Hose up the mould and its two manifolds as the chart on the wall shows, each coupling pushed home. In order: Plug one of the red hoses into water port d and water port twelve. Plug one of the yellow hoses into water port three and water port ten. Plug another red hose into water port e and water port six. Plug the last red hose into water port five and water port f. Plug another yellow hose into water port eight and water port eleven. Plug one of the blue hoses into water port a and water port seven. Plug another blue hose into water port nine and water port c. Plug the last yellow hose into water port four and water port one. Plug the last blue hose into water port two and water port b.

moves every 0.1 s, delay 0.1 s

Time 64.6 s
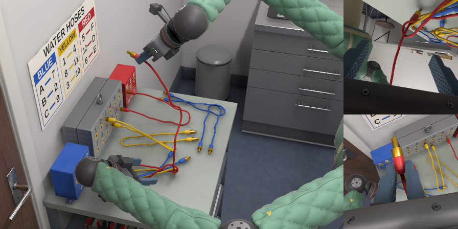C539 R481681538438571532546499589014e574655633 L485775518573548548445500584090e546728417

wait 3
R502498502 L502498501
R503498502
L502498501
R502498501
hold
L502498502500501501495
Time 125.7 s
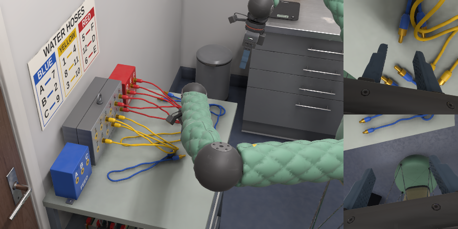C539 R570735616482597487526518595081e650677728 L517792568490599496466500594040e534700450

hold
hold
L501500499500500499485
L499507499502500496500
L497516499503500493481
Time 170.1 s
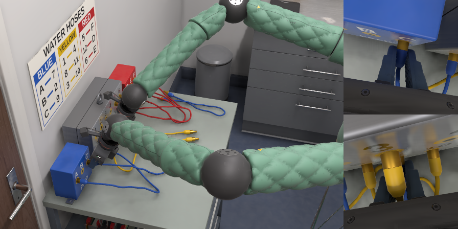C539 R448795587457589513526499597014e563696653 L436791541454588512526500597015e537698443

R504498499500500500516 L504498500500501500516
hold
hold
L503498501500500500500
L503497500
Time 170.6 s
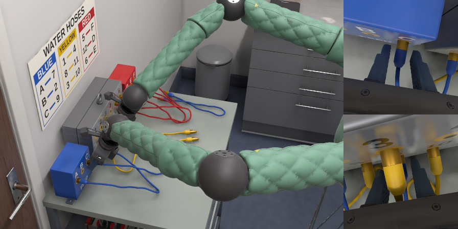C539 R448795587456589513527499596030e563694654 L436791541454588513527500596031e537697442

R504493500 L505494500
R506488499 L507488499
R510479498500499500500 L512479498
R515473497499497500500e504492504 L517471496500500500503e505490494
R518469497499492500500e507490510 L524462495500501499500e508485490
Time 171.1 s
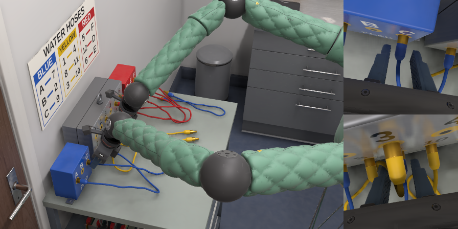C539 R450791586456589513526499597030e565691655 L439787541454588513526500596031e539694439

R520470498499485500500e509494517 L530456493501501497509e511484486
R519476500499477500500e511502525 L537455491501502495500
R518481501499471500500e512509530 L544457489501503494516
R518485501499468500500e512517533 L551461487501504493500
R519485500498466499503e511522532 L557465485501505492516
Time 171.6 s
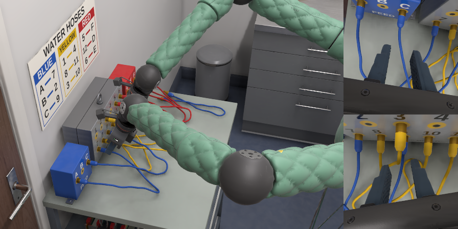C539 R460777585454589497494500600030e573684668 L456765536459590515529497596039e549683426

R520486501498466499500e509527529 L560470485500505491500
R520488501498465499500e509529527 L562472484500505490509
R521491502498465499500 L563473484501505490500
R520493502499466499500 L562474484501506490508
R521496502499466499500 L563475483500506490500e521502475
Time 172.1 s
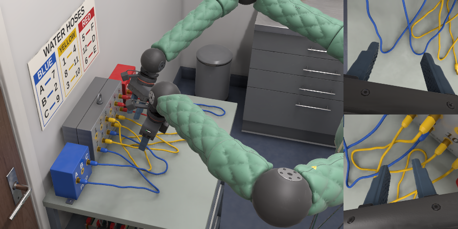C539 R469772585465589471441503580033e581694685 L484751528473594519536491593064e563679407

R521496502499466499500 L561474484500506491506e522500477
R522497504499466499500 L557476486500505491500e519501481
R523497504499465499503 L550480488500505492500e515503485
R522499505500465498500 L535485492500504494500
R522501505500466498500e489519490 L522490495500502496500
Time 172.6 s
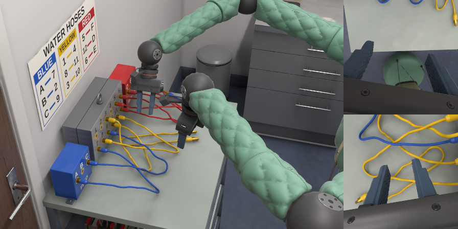C539 R481770586494589454403506523037e582708692 L518737519491597522544484589078e577679393

R522503505500466498500e489513488 L510495498
R523503506500465499500e489511487 L504497500499500499503
R523504507500465499500e487513485 L502499501
R522503508501466499500e487510484
R521505508501466499500e487508483
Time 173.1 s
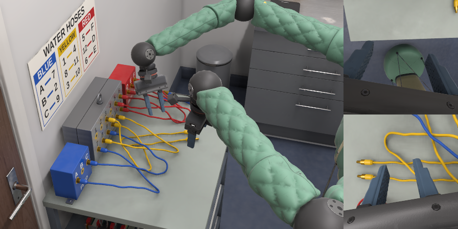C539 R492772589525589461408508461036e579714688 L523735517495598522544483588081e579680391

R521508508501465499503e487509483
R520510509501466499500e488507484
R520512510502466499500
R520515509502465499500 L502499501
R519515509502466499500e490508486
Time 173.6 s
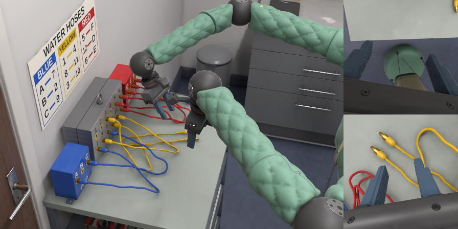C539 R503777593544589485450511414039e575716683 L523735517495598521544483588081e579679391

R519517510501468500500e493504490
R518518509501472500500
R517519508501478500500
R514518507501485500500e496501494
R511515506500492500500e497494495
